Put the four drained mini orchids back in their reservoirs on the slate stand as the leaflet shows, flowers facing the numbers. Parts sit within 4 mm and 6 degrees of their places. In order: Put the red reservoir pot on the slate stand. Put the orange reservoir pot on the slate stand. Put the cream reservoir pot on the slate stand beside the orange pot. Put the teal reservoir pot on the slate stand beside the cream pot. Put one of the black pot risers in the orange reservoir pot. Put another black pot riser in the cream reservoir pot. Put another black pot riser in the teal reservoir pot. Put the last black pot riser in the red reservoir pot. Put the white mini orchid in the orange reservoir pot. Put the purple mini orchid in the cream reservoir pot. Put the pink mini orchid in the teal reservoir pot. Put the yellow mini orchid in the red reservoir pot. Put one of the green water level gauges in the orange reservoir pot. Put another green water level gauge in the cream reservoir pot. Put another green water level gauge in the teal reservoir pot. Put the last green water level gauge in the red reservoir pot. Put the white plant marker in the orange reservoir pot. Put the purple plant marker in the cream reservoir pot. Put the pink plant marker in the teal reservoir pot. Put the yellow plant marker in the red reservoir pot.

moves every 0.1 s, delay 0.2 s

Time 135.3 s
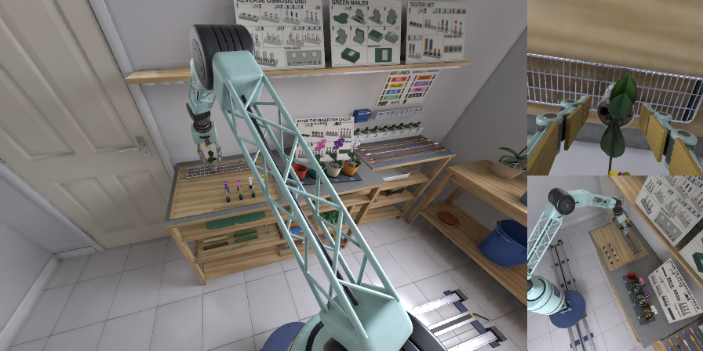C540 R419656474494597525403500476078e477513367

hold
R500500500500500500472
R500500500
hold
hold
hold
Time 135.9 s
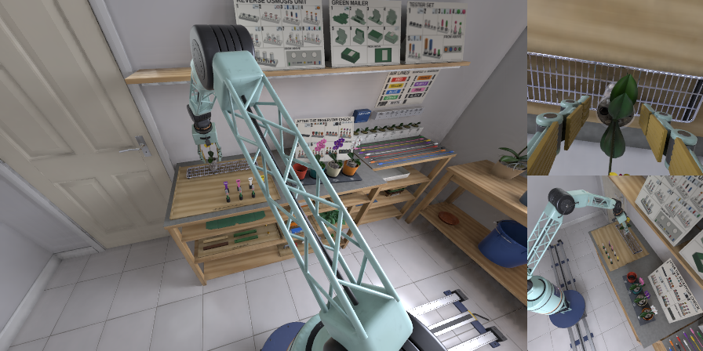C540 R419656474493597525403500476073e477512367

hold
R500499500
R500493500500500500493
R500487500
R500484499
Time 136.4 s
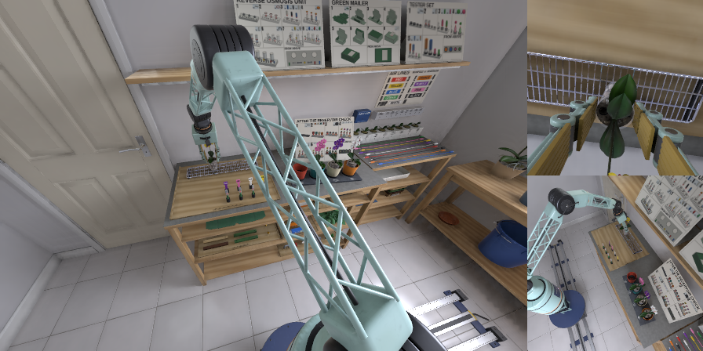C540 R419655474493596525403500476056e477512366

R500487500
R500492500
hold
hold
R515498498
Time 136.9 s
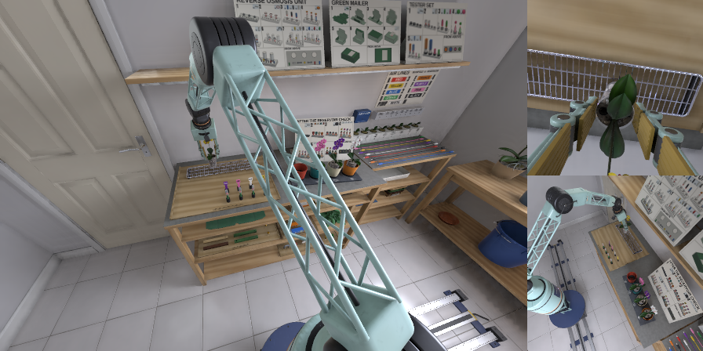C540 R419650474494597525403500476056e478510365

R532495496500501500500
R546492494500501501500
R553492494499502501500
R555493493
R555492493
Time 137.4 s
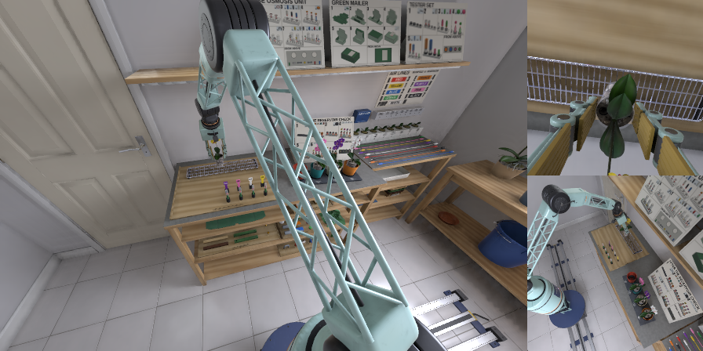C540 R433648472493596527403499476056e485503364

R555492494499502498500
R555492494
R554493494498502498500
R555493493
R555492494499502499500
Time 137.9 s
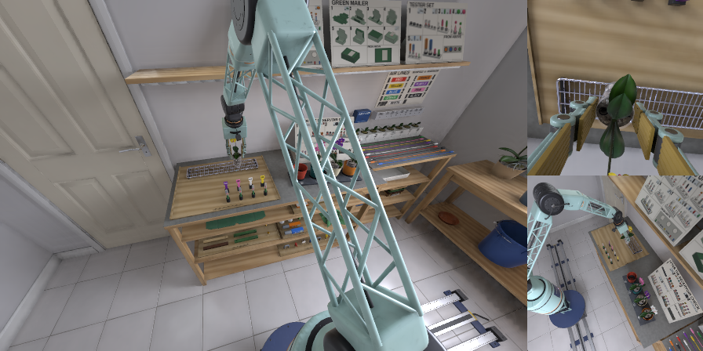C540 R463644469493596527402499479056e502490361

R555492494
R555493493
R555493493499502499500
R555492493
R555492493499502498500
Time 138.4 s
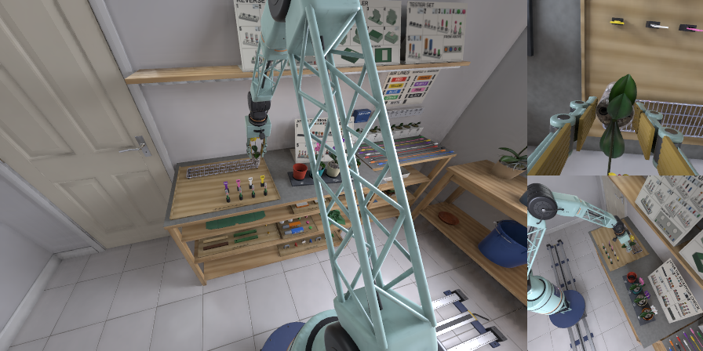C540 R496640465493596527402498482056e522480356

R555493494
R554493494499502498500
R554493494499502499500
R554492494499502499500
R555493493
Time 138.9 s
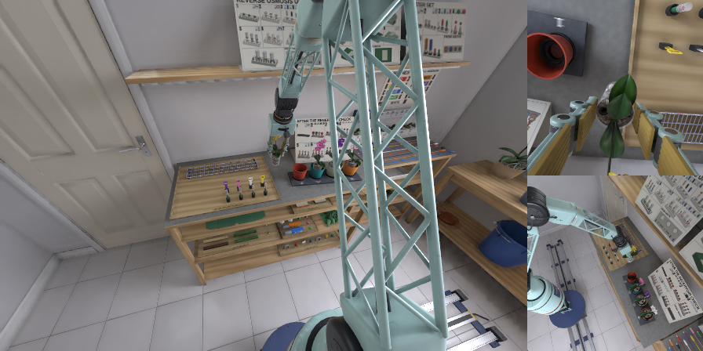C540 R525636461495596527401499484056e538475352

R554494493499501499500
R550494494500502499500
R544497495
R529506496
R516514498
